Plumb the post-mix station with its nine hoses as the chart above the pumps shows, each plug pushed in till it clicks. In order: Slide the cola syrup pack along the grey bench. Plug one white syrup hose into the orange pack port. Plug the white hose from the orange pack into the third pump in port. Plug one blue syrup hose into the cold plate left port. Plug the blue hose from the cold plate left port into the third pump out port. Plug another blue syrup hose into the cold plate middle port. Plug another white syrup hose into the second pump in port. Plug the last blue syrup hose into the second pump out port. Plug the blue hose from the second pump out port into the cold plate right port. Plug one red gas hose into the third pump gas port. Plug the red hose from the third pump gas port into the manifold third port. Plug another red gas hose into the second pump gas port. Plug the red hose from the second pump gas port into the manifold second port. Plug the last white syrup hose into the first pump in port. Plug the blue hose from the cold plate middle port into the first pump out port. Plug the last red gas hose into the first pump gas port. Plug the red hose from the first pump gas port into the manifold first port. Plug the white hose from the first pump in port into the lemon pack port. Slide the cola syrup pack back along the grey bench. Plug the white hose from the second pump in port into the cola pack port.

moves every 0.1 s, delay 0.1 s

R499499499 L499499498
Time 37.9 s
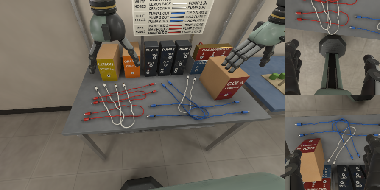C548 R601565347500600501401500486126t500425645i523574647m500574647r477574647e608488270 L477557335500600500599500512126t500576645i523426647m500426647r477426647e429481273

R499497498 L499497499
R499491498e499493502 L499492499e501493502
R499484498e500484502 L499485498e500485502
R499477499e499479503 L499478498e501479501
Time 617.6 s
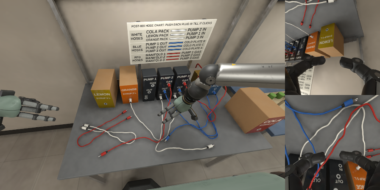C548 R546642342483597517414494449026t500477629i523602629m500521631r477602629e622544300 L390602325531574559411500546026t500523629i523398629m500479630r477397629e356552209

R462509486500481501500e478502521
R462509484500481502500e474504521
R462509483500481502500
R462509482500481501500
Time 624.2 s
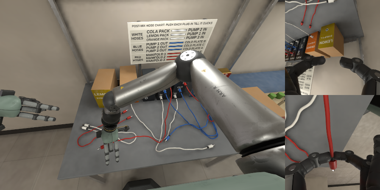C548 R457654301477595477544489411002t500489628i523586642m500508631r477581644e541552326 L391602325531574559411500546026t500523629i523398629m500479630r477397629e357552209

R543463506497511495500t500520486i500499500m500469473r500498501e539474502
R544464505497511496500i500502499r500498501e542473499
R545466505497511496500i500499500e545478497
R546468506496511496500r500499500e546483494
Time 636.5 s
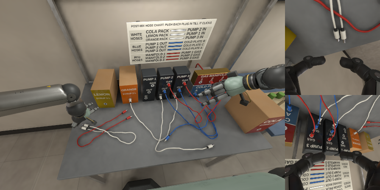C548 R584602350455574550426500433026t500478629i523602629m500521631r477602629e645558246 L411657339467590528452510413026t500523629i523398629m500479630r477397629e379559286

L507528501500484498500e522508519
L501528500500490498500
L497524500500495499500
R498498498 L496514499
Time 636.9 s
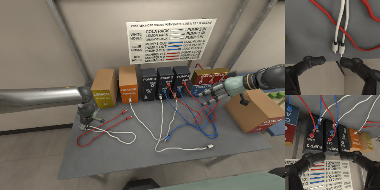C548 R584602350455574550426500433026t500478629i523602629m500521631r477602629e645558246 L413668339464591519473510404026t500523629i523398629m500479630r477397629e387561293

L498504499
hold
L500499499
hold
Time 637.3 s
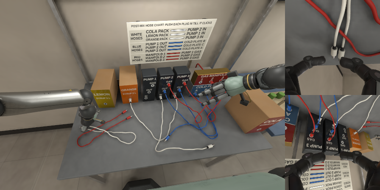C548 R584602350455574550426500433026t500478629i523602629m500521631r477602629e645558246 L413672340464591519475510404026t500523629i523398629m500479630r477397629e388564293

hold
R498499499 L498500499
R497499499
hold
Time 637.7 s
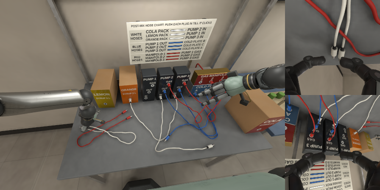C548 R584602350455574550426500433026t500478629i523602629m500521631r477602629e645558246 L412672340464591519475510404026t500523629i523398629m500479630r477397629e388564293

L499499499
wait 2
L498508500t500497500m500503500
L497517501500499500500t500495500m500505500
L496522501500498500500
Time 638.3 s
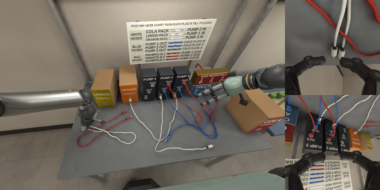C548 R583602350455574550426500433026t500478629i523602629m500521631r477602629e645558246 L412673340464591519475510404025t500522629i523398629m500480630r477397629e388565293

L496522502t500499499m500502499r500501501
L497518501501499499500t500493496i500504503m500512493r500504504
L497513500t500499500i500499500m500501500r500500501
L498506499t500497499i500500501m500506498r500501501
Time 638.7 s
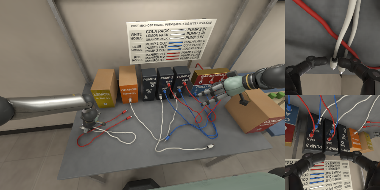C548 R583602350455574550426500433026t500478629i523602629m500521631r477602629e645558246 L411682341464592518477510403015t500518628i523399630m500486629r477398630e390570293

L499502499500500500500t500501502i500498498m500495504r500499499
hold
Lt500502503i500499499r500498498
Li500498498
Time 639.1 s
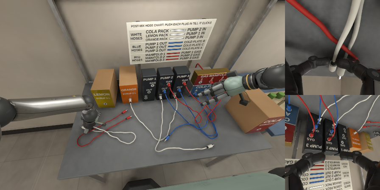C548 R583602350455574550426500433026t500478629i523602629m500521631r477602629e645558246 L410684341464592518477510403012t500516627i523400631m500487630r477399631e390571294

Lt500503503
Lt500499502i500497497m500502500
L498501498t500495501m500505500
L497501499
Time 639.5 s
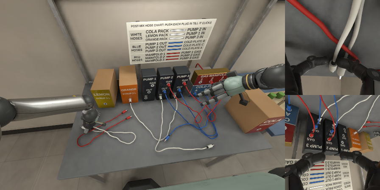C548 R583602350455574550426500433026t500478629i523602629m500521631r477602629e645558246 L410684341464592518477510403013t500516628i523401632m500485631r477400631e390571294

L496501500m500505500
L496501500t500497501m500505500
L496501500t500497501m500505500
Lt500502500m500501499
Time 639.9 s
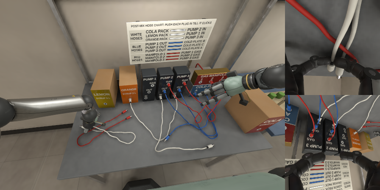C548 R583602350455574550426500433026t500478629i523602629m500521631r477602629e645558246 L410684341464592518477510403004t500511629i523401632m500490631r477400631e390571294

Lt500493495i500498498m500514491r500499499
Lt500485489i500501501m500525480r500502502
Lt500485491i500503502m500524483r500504504
Li500504503m500524482r500505504
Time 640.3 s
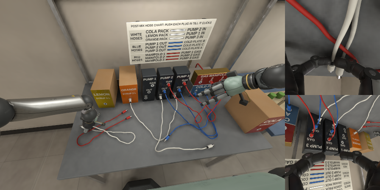C548 R583602350455574550426500433026t500478629i523602629m500521631r477602629e645558246 L409684341464592518477510403003t500511628i523402634m500491631r477401632e390571293

Lt500485490i500504503m500525481r500505504
Li500506504m500526480r500504503
L498499499t500484489i500506504r500504503
L498491499m500527479r500502501e499492501
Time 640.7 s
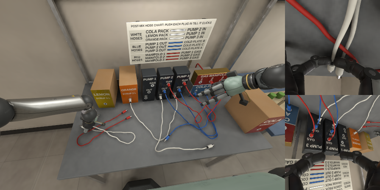C548 R583602350455574550426500433026t500478629i523602629m500521631r477602629e645558246 L409684341464592518477510403003t500511629i523407637m500491631r477406637e390571293

Re500500503 L499479499t500483488i500506503m500527478r500502501
L503465498500502500500t500482487i500505503m500528477r500503502
L509456496501504499500t500485490i500507504m500524482r500507504
L517453493501506499500t500488493i500507504m500520487r500507504e494474499
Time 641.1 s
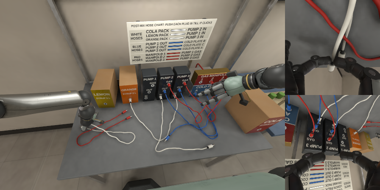C548 R583602350455574550426500433026t500478629i523602629m500521631r477602629e645558246 L411673341465592519475510404003t500511629i523414641m500491632r477410639e388566293

L524455490501509499500t500486491i500506503m500523483e501466504
L530459488501511498500t500484489i500504502m500526480r500505503e506461506
L533462487501513498500t500482487i500503501m500528477r500505502e507464505
Re500500504 L535464488501513497500t500480485m500531473r500504502e508468504
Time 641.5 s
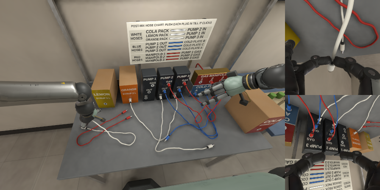C548 R583602350455574550426500433026t500478629i523602629m500521631r477602629e645558246 L422654337471592526462514409002t500511629i523420644m500491632r477417643e386551293

L538466490501513497500t500481485i500502501r500503501e513467506
L542474495501514497500t500484488i500502501m500527479r500504502e521472510
L547482500501514497500t500482486m500529476
L549488504501513497500t500482487r500503501
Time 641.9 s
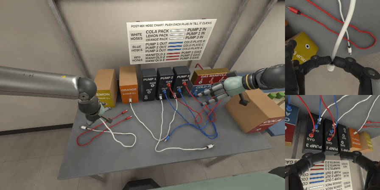C548 R583602350455574550426500433026t500478629i523602629m500521631r477602629e645559246 L440642335481592533444518419002t500511630i523423645m500491632r477422645e392538296

L551491506502513496500t500486490i500503501m500524482r500503501
L551493507502513496500t500489493m500519487r500503501e526499514
L551493507502514496500i500501500r500501500e524498512
L550494508502514495500i500499500r500499499e525502511
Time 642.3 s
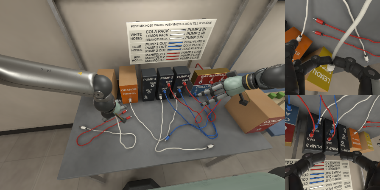C548 R583602350455574550426500433026t500478629i523602629m500521631r477602629e645559246 L463638338492592538430522432002t500511630i523425646m500491632r477425646e403536302

L550498509501514495500e521507510
L549504514501515495500e518517510
L545511519501515495500t500488491i500499499m500521485r500498500e516522509
L537519526502515494500e512523507
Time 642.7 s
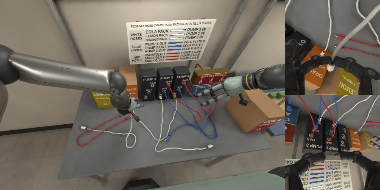C548 R583602350455574550426500433026t500478629i523602629m500521631r477602629e644559246 L484639343507592539419528448002t500511630i523424646m500491632r477424645e413539307

L531526531501515494500t500486490m500524482r500499500
L526531530501514495500t500484488m500526479
L523535528501514495500t500482486i500499500m500529476
L522538527501513494500t500480484m500531472
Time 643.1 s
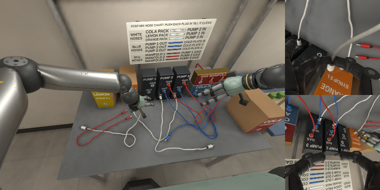C548 R583602350455574550426500433026t500478629i523602629m500521631r477602629e645559246 L499651356521590537412534467002t500511630i523423645m500491632r477423645e419550309

L520540527501511494500t500478482m500533469e520531503
L517539528501510495500
L512533528501508496500
L505525524500505498500
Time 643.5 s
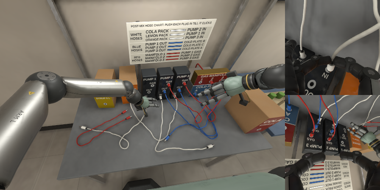C548 R583602350455574550426500433026t500478629i523602629m500521631r477602629e645559246 L508667368533588533410540482002t500510630i523422645m500491632r477423645e427562310

L501515519500502499500
L499506511501501499500
Lt500481485i500502501m500530474r500501500
L498499499t500484488i500505502m500526479r500505502
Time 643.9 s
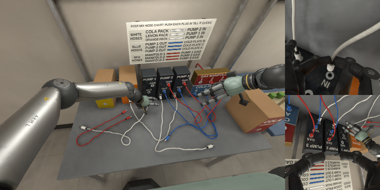C548 R583602349455574550426500433026t500478629i523602629m500521631r477602629e644559246 L509673376536588532410542486002t500510630i523422645m500491632r477423645e434569310

Lt500487491m500522485r500505502
Lt500489493i500502501m500520487r500502501
Lt500489492i500499499r500499499
L499500500501499500500
L499501502502498500500i500497499r500497499
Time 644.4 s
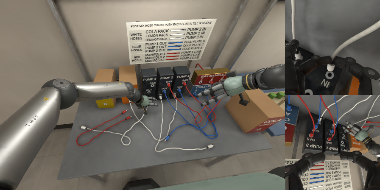C548 R583602350455574550426500433026t500478629i523602629m500521631r477602629e644559246 L508673376536588532410542485002t500511630i523426647m500491633r477426647e434570310

L499501503503497500500
L499501504504497501500
L499501504504497501500
L499500505504497500500
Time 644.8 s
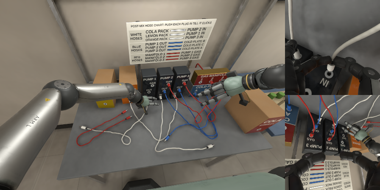C548 R583602350455574550426500433026t500478629i523602629m500521631r477602629e645559246 L508674378534586537411542484002t500511630i523423646m500491633r477423646e434571310

L499500505504498500500
L499500505
L499500506
L498499506501501500500
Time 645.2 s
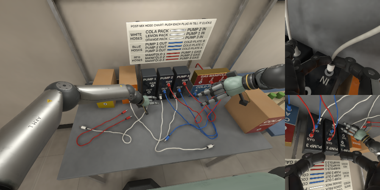C548 R583602350455574550426500433026t500478629i523602629m500521631r477602629e645559246 L508675380532585542411542483002t500511630i523423646m500491633r477423646e435572310

L498499504502502500500
L498499504501502500500
L498498505501502500500
L498498507502502500500t500486490m500522483r500499499
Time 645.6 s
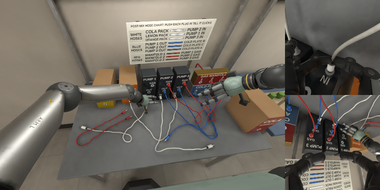C548 R583602350455574550426500433026t500478629i523602629m500521631r477602629e644559246 L508675382533584542410542486002t500511630i523423646m500491633r477423646e436572310

L498498508t500484489i500499499m500525480
L497498509500501500500t500482487m500528477
L497497509t500481485m500530474
L495496513t500479483m500532470
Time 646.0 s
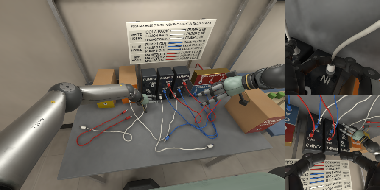C548 R583602350455574550426500433026t500478629i523602629m500521631r477602629e644559247 L508675384534584542410542489002t500511630i523423645m500491633r477423645e437573310

L495496515t500478482m500533469e511499501
L494495517502499500500
L493494518m500532470
hold
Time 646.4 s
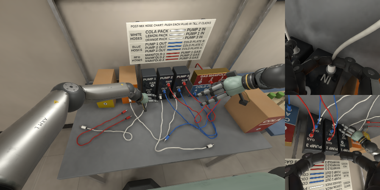C548 R583602350455574550426500433026t500478629i523602629m500521631r477602629e644559248 L507675387535584541410542489000t500510629i523422645m500492631r477422645e439573311

L494495512
L495495508
L496496505
L497496502
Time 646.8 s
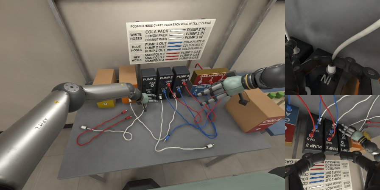C548 R583602350455574550426500433026t500478629i523602629m500521631r477602629e644559248 L508675387535584541410542489000t500510629i523422645m500492632r477422645e439573311

hold
L497496504
hold
hold
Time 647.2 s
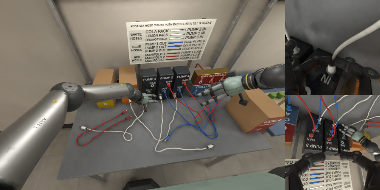C548 R583602350455574550426500433026t500478629i523602629m500521631r477602629e644559246 L508675386534584542410542489000t500510629i523422645m500492632r477422645e438573310

hold
hold
L497498502t500481485i500498499m500529474r500498499
L498499501500500500500t500493492i500489494m500515487r500488494
L498499500t500507499i500483490m500495497r500484491
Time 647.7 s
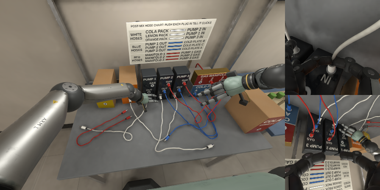C548 R583602350455574550426500433026t500478629i523602629m500521631r477602629e644559246 L508675386534584542410542489000t500510629i523421644m500492632r477422644e438573310

Lt500512500i500481488m500488499r500481488
Lt500513501i500484489m500486500r500485489
L498498498r500489492
L497493493t500504500m500496500r500495496
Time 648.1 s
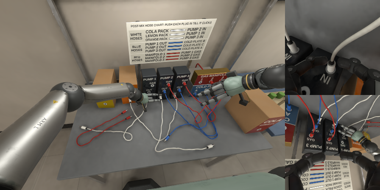C548 R583602350455574550426500433026t500478629i523602629m500521631r477602629e644559246 L507675386534584542410542489021t500520629i523400631m500481630r477401632e438573310

L496488488r500498498
L494484484m500501500
L493481482
L494484484
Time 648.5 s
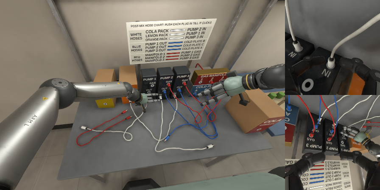C548 R583602350455574550426500433026t500478629i523602629m500521631r477602629e644559246 L506670381534584542410542489026t500522628i523397629m500479630r477398629e432569310

L496488488
L497494493
hold
L499499499
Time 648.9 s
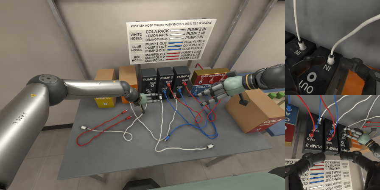C548 R583602350455574550426500433026t500478629i523602629m500521631r477602629e645559246 L504666377534584542410542489025t500522629i523397629m500479630r477398629e427565310

hold
R499499498500499499500 L499497498
R497504498498496499500 L494489492501500501500e494488500
R495511497497491498500 L488480486501501501500
R492517496497487497500 L481471482501502502500
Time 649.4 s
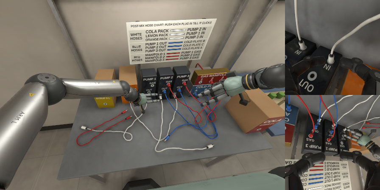C548 R583603349454575548428500431026t500478629i523602629m500521631r477602629e644558247 L504664376534584542410542489025t500522629i523397629m500479630r477398629e425563310

R491520495496484496500 L474464481501503503500
R490522495496483495500 L469460482501503503500e470467492
R490523495496482495500 L467461484501504504500e470465488
R490523495496482494500 L465462485501505504500e471468486
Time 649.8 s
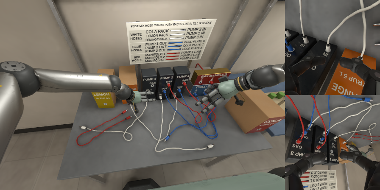C548 R579612348450580532445499417026t500478629i523602629m500521631r477602629e644554255 L494650369532584543408539493025t500522629i523397629m500479630r477398629e412550307

R490523495496482494500 L463463485502505505500
R490523495497483494500 L462465486502505505500
R490523495498483494500 L460467485502505505500
R490523495498482494500 L457470484503506504500e467477472
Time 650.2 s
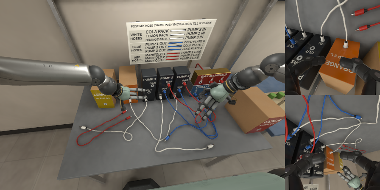C548 R576623346450586514469498405026t500478629i523602629m500521631r477602629e641550267 L479635363530585543405533501025t500522629i523397629m500479630r477398629e398538299

R490522494498482494500 L455475484503506504500
R490522495499483493500 L453481483503506504500
R489522495500483493500 L452486482504507504500
R489523494500482494500e482493530 L451488481504507503500
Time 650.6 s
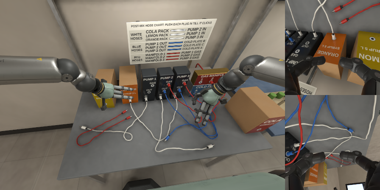C548 R572634344457590499495497400026t500478629i523602629m500521631r477602629e635547280 L460624356528585545404526511025t500522629i523397629m500479630r477398629e383530285

R489523494500483494500 L451488482504507503500e463511455
R490524495501483493500 L451487482504507503500
R490526494501482493500 L450486482504507503500
R489523495501482494500e480506526 L453484483505507503500
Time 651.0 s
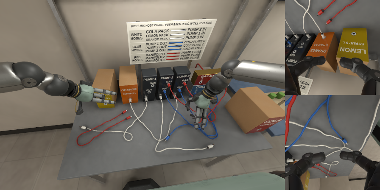C548 R568645342467594489521496402026t500478629i523602629m500521631r477602629e628545292 L439618348529583547405521523025t500522629i523397629m500479630r477398629e367533265

R490523495502483494500e480509523 L453485483505506503500e479520451
R491522494503483494500 L453485482505506503500
R491523494503483494500 L452486480505507504500
R489529494503484494500 L454485478506507504500
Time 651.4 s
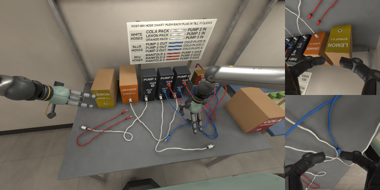C548 R564655340480597485546496411026t500478629i523602629m500521631r477602629e620548301 L418612341531581550407514534025t500522629i523397629m500479630r477398629e357542242

R490535493502486495500 L456485477506506503500
R492533493502491497500 L458485476507505503500
R494524495 L463486476507504503500
R498512497501499500500 L473488478506503503500
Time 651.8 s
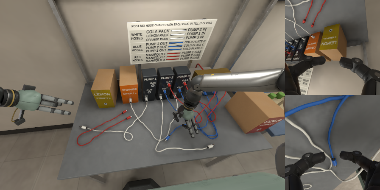C548 R560669337490598484562494422026t500478629i523602629m500521631r477602629e612554309 L399606332532577555410506543025t500522629i523397629m500479630r477398629e355553220

L483491482505502503500
R501500499 L492495490
hold
hold
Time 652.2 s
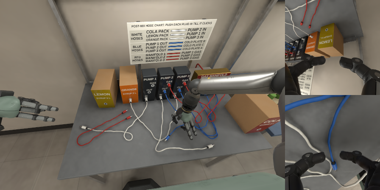C548 R559672337490598485563495423026t500478629i523602629m500521631r477602629e611555310 L390602325531574560411500546025t500522629i523397629m500479630r477398629e356560210

hold
hold
hold
R502499499 L502498498
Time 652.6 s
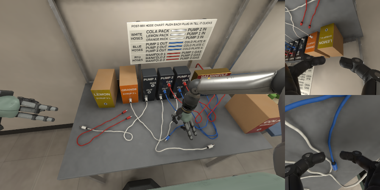C548 R559673337490598485563495423026t500478629i523602629m500521631r477602629e611555310 L390602325531574559411500546025t500522629i523397629m500479630r477398629e356560209

hold
hold
hold
R496509497t500503500m500497500 L501499499
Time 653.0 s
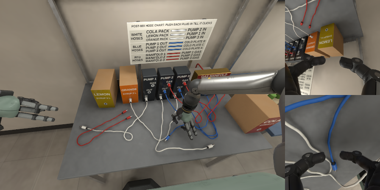C548 R559672337490598485563495423026t500478629i523602629m500521631r477602629e611555310 L390602325531574559411500546025t500522629i523397629m500479630r477398629e356560210

R492519495t500502499m500496498
R492522496t500509496i500496503m500486493r500498502
R495520497t500502500i500501500m500498500r500500499
R497517498t500503499i500499500m500495499r500499500
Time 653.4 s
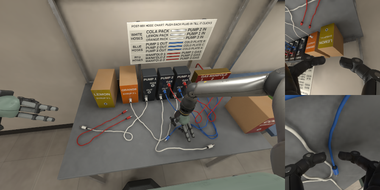C548 R557679336490598485563494423018t500480628i523602630m500516628r477602630e608559312 L390602325531574559411500546025t500522629i523397629m500479630r477398629e356560210

R500513499t500509496i500497503m500487494r500498502
R500507499t500499501i500502499m500503502r500503497
Rt500498502r500504496
Rt500495503m500511506
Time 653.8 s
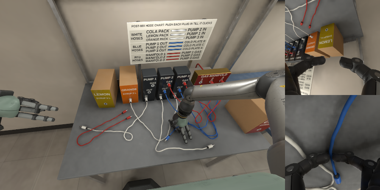C548 R556685336490598485563494423003t500486626i523600631m500507625r477598633e606563313 L390602325531574559411500546025t500522629i523397629m500479630r477398629e356560210

Rm500505502r500504496
Rt500501502m500499501r500504496
R501501499t500505501m500495500
R501502499
